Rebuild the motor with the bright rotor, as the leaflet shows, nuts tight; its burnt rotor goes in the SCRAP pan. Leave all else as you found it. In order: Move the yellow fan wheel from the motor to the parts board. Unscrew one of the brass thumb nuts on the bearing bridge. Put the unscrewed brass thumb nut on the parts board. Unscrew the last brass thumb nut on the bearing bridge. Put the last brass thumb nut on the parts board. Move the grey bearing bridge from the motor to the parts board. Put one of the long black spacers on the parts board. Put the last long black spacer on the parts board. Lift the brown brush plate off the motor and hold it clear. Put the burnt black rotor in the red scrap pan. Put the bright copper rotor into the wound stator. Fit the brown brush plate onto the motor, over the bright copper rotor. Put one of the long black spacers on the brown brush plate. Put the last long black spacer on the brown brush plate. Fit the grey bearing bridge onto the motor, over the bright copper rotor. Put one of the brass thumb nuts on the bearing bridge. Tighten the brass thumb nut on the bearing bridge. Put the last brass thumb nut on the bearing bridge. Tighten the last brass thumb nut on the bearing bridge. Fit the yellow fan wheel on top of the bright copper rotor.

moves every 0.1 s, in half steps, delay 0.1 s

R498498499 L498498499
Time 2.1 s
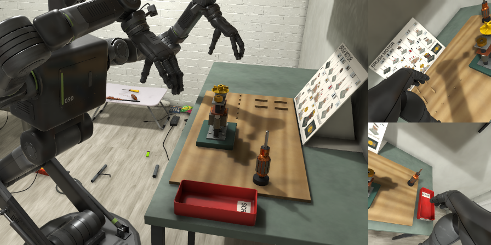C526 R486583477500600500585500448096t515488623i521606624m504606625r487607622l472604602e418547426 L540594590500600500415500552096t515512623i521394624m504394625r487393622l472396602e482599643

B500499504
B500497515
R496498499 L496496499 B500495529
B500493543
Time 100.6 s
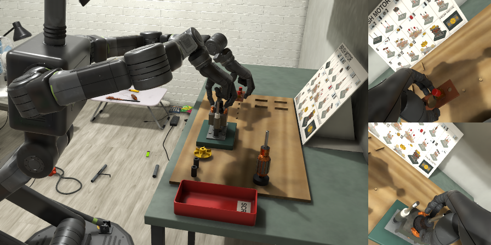C526 R531616524500600500598500480031t515524624i523571625m506570625r490540566l478539560e479564454 L558634588502600499402503521033t515479624i524431626m507431624r490457556l478458551e466594634

Rt500503500i500497500m500495500
Rt500503500i500497500m500495500
Rt500504500i500497500m500495500
Ri500497500m500495500
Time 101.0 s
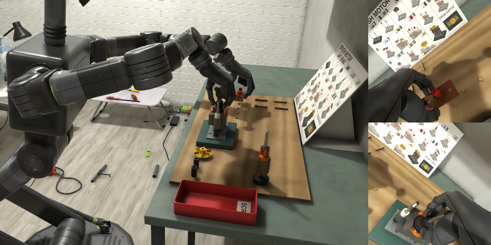C526 R531616524500600500598500480023t515527624i523567625m506564625r490540566l478539560e479564454 L558634588502600499402503521033t515479624i524431626m507431624r490457556l478458551e466594634

Rt500499500i500497500m500500499
Ri500496500m500500499
hold
Ri500498500
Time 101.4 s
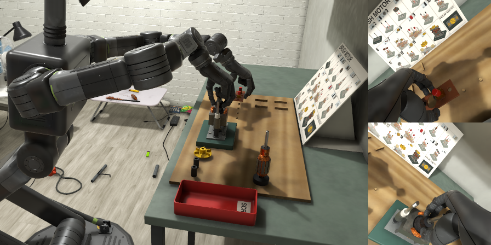C526 R531616524500600500598500480021t515527624i523563625m506562625r490540566l478539560e479564454 L558634588502600499402503521033t515479624i524431626m507431624r490457556l478458551e466594634

Rt500509498m500497499r500500499
Rt501515496i499496498m499494497r500500497l501500497
Rt501513497m499494498
Rt501513497i499494498m500493497r500500497
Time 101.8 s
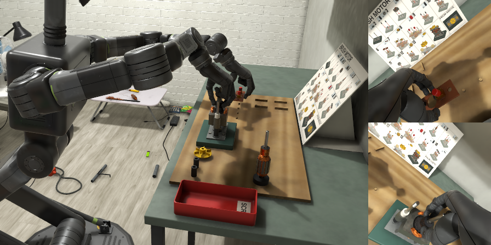C526 R531616524500600500598500480017t515529624i523563625m506562625r490540564l479539558e479564454 L558634588502600499402503521033t515479624i524431626m507431624r490457556l478458551e466594634

Rr500500497l501501497
Ri499493498
Rt501513496m499493497r500500497
Rt501514496r500501497l500500498
R499488497i499493498m499492497l500500498
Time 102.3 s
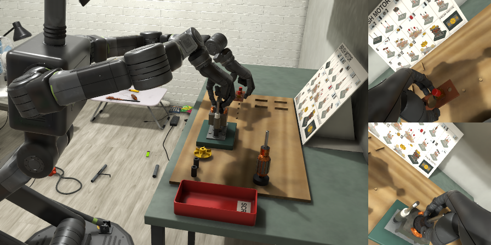C526 R531616524500600500598500480017t515530624i523562625m506562625r490540560l479540554e479564454 L558634588502600499402503521033t515479624i524431626m507431624r490457556l478458551e466594634

R498472499t501515496m500492497r500501497l500500498
R498446499i499492498l500501498
R497424498t501518494i499491497m500491496r500501498
R497408498l500501499
